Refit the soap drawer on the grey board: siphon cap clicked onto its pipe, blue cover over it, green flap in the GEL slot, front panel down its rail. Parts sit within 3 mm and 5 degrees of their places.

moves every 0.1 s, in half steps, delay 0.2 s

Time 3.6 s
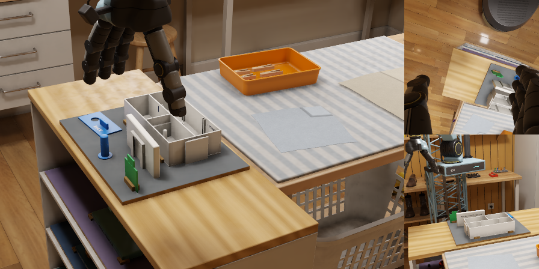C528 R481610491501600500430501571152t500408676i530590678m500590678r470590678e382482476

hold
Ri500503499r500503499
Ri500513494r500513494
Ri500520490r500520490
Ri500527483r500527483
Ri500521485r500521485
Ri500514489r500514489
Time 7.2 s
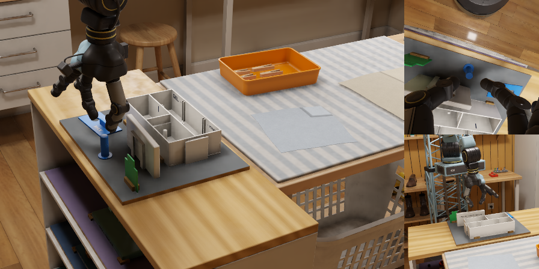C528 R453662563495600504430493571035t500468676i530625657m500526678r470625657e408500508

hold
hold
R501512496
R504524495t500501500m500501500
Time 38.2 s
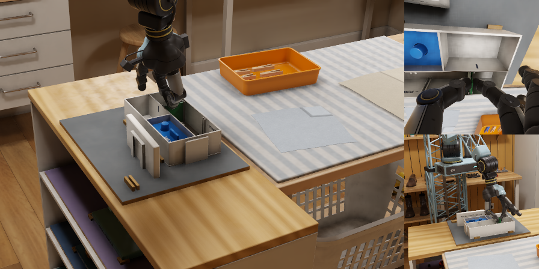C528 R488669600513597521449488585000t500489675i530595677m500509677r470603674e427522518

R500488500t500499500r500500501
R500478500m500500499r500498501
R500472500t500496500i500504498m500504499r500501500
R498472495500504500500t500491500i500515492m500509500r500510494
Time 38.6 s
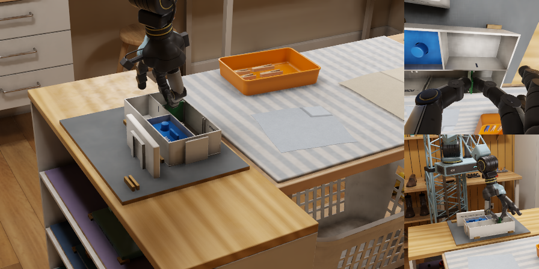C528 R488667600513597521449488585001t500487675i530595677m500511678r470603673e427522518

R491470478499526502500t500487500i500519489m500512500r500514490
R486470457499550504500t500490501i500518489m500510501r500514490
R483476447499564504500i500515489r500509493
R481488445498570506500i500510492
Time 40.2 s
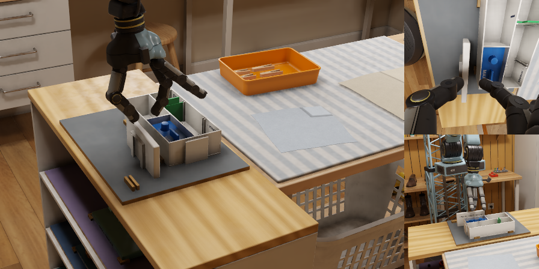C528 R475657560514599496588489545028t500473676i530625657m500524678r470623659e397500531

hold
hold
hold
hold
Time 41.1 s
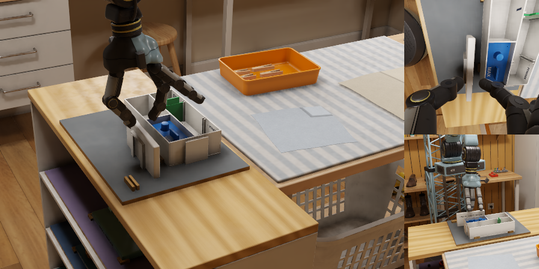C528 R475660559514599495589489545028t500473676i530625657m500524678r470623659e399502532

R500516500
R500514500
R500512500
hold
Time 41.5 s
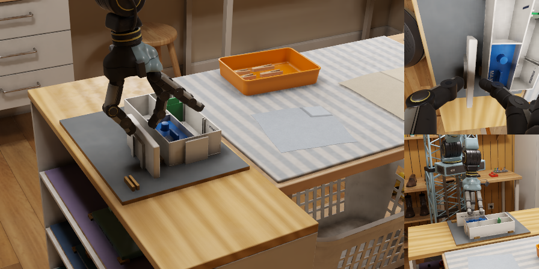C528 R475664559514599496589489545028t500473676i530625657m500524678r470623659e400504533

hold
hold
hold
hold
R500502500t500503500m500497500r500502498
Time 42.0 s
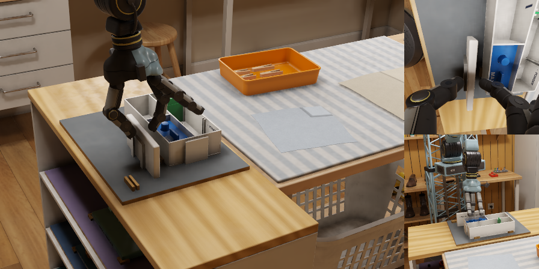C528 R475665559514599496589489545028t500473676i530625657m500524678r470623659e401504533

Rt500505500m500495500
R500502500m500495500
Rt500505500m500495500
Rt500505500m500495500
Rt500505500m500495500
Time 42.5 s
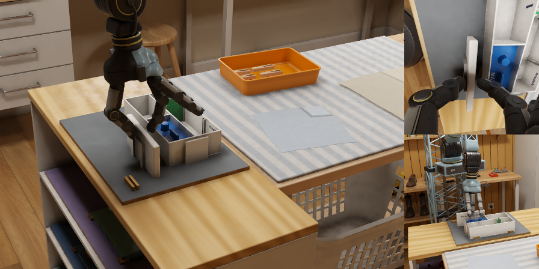C528 R475666559514599496589489545018t500478676i530625657m500519678r470622660e401504533

Rt500505500m500495500
R500498500t500504498m500493497
R500494500t500514494i500495504m500478489r500499500
R500486500t500523488i500493506m500464479r500496503
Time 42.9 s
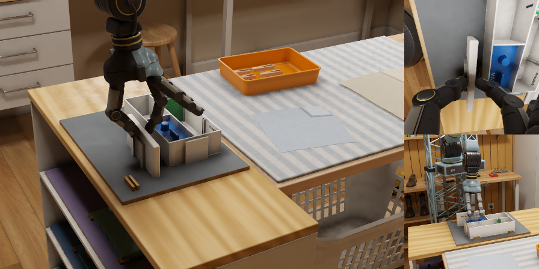C528 R475665559514599496589489545011t500482676i530625657m500516679r470622660e401504533

R500468500t500526487i500493506m500461477r500493505
R500450500499504502500t500526487i500492506r500494504
R500434500499524502500i500492506r500497502
R506428500500548500500i500492506r500499500
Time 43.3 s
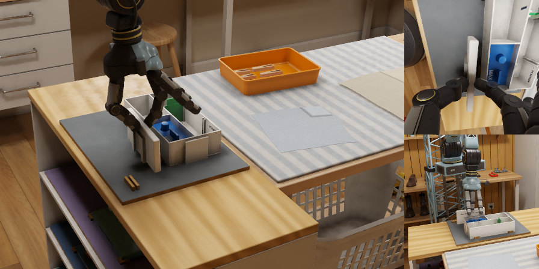C528 R475659559514599495589490544008t500483675i530616664m500514677r470609669e398501531

R518440502500564500500i500492505
R532458501499572502500i500492505
R545478499499574502500i500493504r500504497
R549492498498572499500i500493504
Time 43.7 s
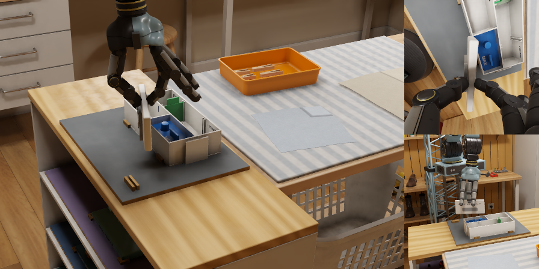C528 R477647559511599491599489509008t500483675i530607670m500514677r470603673e392498533

R549498498498572499500
R549500498500572500500
R554500496501572498500i500497501
R557502495501570498500
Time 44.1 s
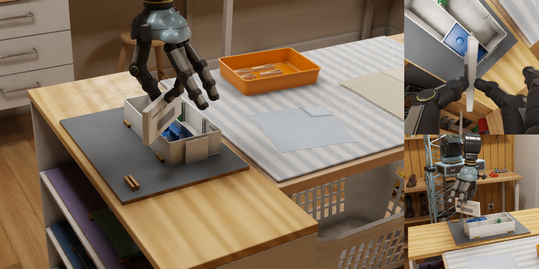C528 R487645559505599486589490456008t500483675i530600674m500514677r470602674e395505541

R563504497500564500500i500497501
R567508496500552500500i500497501r500506496
R553516495500530500500
R531522496
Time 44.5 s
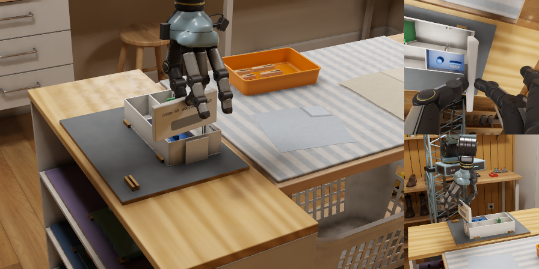C528 R500646558498599486557490419008t500483675i530597675m500514677r470602674e403515547

R513514498
R502504501
hold
R498500499499500497500
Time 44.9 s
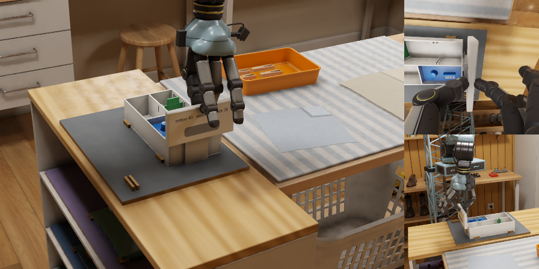C528 R506649557496599486550490414008t500483675i530595676m500514677r470603674e410522549

R500500500
hold
hold
hold
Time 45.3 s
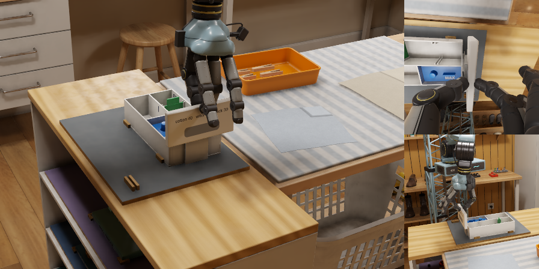C528 R506649557497599485550489414008t500483675i530595676m500514677r470603674e409522549

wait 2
R500504500501500503500
R500508500503500503500
R501510498
R500508500
R499506502
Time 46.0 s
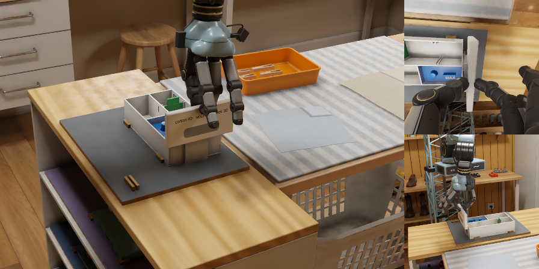C528 R506650557496599486550490414008t500483675i530595676m500514677r470603674e410523549

R499506504
R497506501
R497508501
R499512502
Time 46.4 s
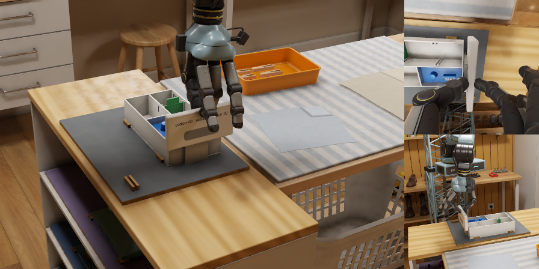C528 R506652558496599487550490414008t500483675i530595676m500514677r470603674e411523549

R500510500
R501508498
R501510498
R501512498
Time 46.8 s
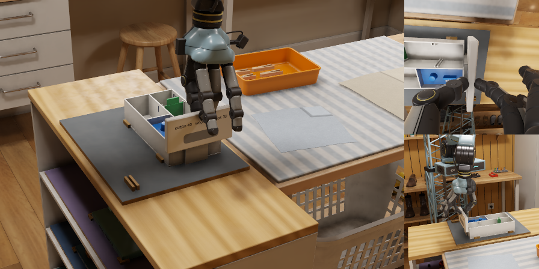C528 R506654558496599487550490414008t500483675i530595676m500514677r470603674e412525549

R500510500
R500510500
R500510500
R499512497
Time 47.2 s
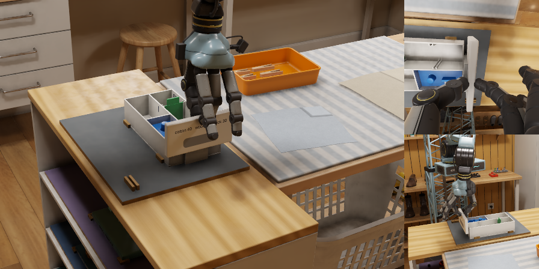C528 R506656558496599487550491414008t500483675i530595676m500514677r470603674e412526550

R499510497
R500510500
R500510500
R500512500
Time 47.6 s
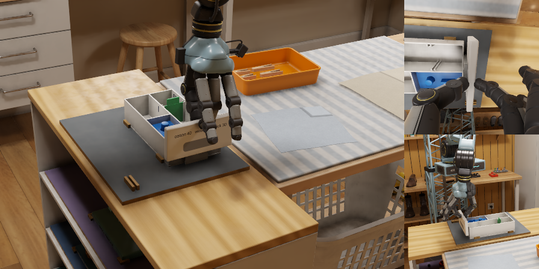C528 R506659558496599487550491414008t500483675i530595676m500514677r470603674e413527550

R500510500
R500510500
R500510500
R500512500
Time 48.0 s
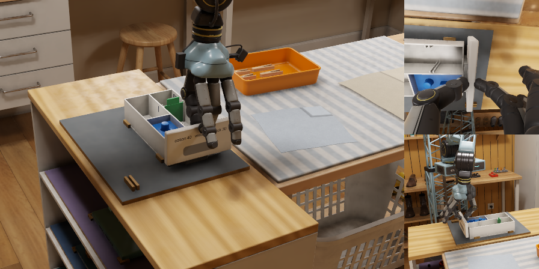C528 R506661558496599487550491414008t500483675i530595676m500514677r470603674e414528550

R500512500
R500510500
R500510500
R500512500
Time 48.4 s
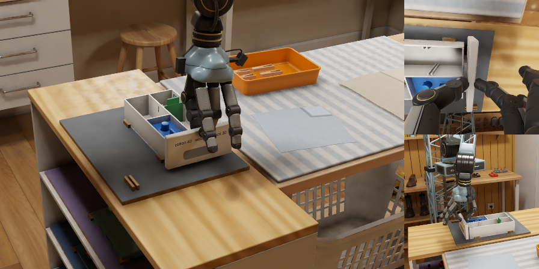C528 R506664558496599487550491414008t500483675i530595676m500514677r470603674e415530551

R498510499
R498504499
hold
R500504500
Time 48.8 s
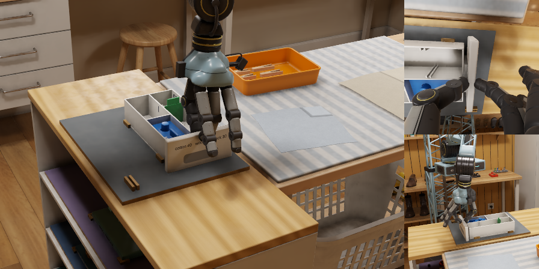C528 R506666558496599487550491414007t500483675i530595676m500514677r470603674e415530551

hold
R500504500499502502500t500518491m500472486r500504498
R500502500t500505498m500491497r500501499
R500500500500500500500t500499500m500500501r500499500
Rm500501500r500499501
R497498501
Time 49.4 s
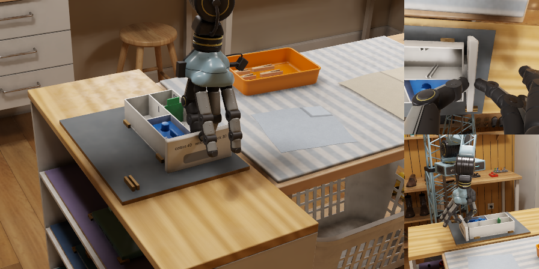C528 R506666558495599487549491414009t500482675i530595676m500515677r470604673e415531551

R499490502t500499500m500500499
R500474500t500496500i500505497m500503499r500503498
R499452497t500491500i500514493m500508500r500510493
R495434496t500489500i500520488m500512500r500515489
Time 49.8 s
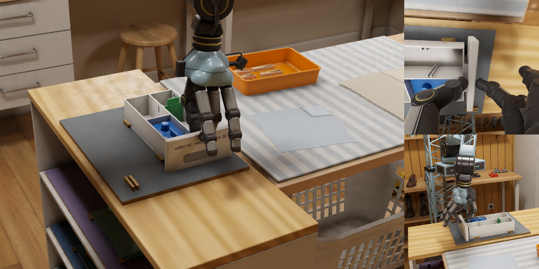C528 R506665558496599487550491414013t500481675i530595676m500517678r470603673e415530551

R489418494t500488501i500519488m500512501r500515489
R480410491t500488501i500514490m500512501r500511491
R472414488t500488500i500510493m500511500r500507494
R467426486i500506495m500508500
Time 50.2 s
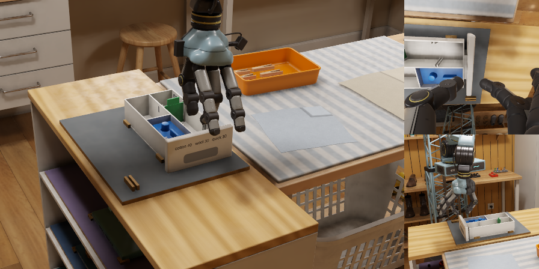C528 R504650557496599487550490414037t500469676i530616664m500529678r470619662e408519548

R469442487t500495500r500505496
R476458489
R487478493i500501499r500503497
R496494499
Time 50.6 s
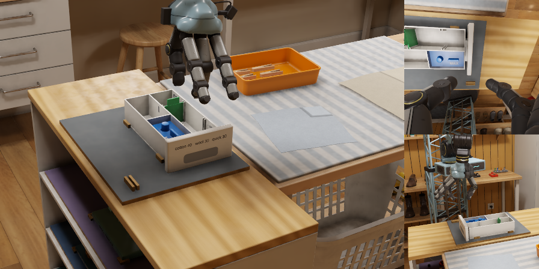C528 R498635554496599487549490414055t500460676i530624658m500538678r470623659e400510544

hold
hold
hold
hold
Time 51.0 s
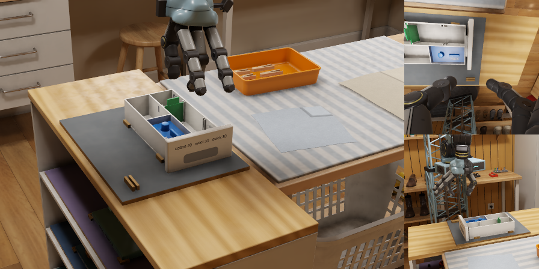C528 R497633554496599487549490414056t500460676i530624657m500538678r470625657e399509544

hold
hold
hold
hold
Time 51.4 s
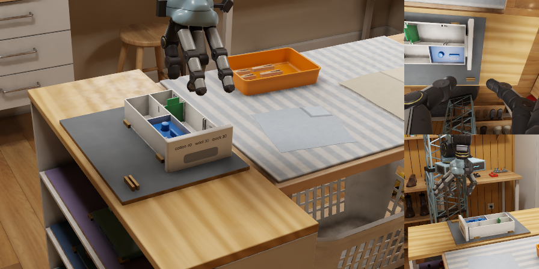C528 R497633554496599487549490414056t500460676i530624657m500538678r470625657e399509544

hold
hold
hold
hold
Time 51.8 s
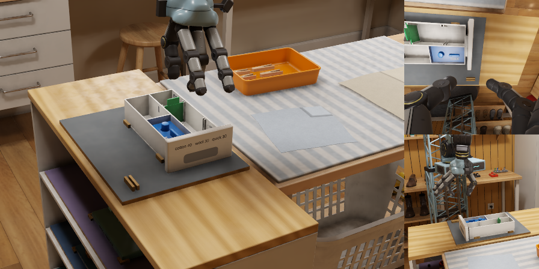C528 R497633554496599487550490414056t500460676i530624657m500538678r470625657e399509544

done
